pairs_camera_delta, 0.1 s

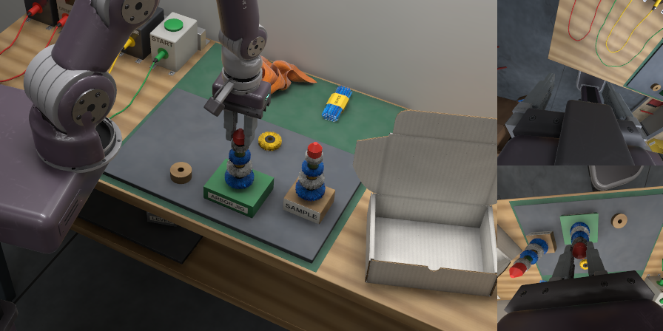R -15 -58 1539, -3 70 71, -93 -28 24, 26. L -560 -378 1636, -3 70 71, 96 22 -18, 94. Base. Camera 1229, 3 -70 -71

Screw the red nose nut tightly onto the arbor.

R: position x=+0 y=+2 z=+1 rotation rx=-0.8 ry=+19.0 rz=+19.3 grip=-26 | L: position x=+0 y=+0 z=+0 | base forward=+0 left=+0 turn_left=+0.0
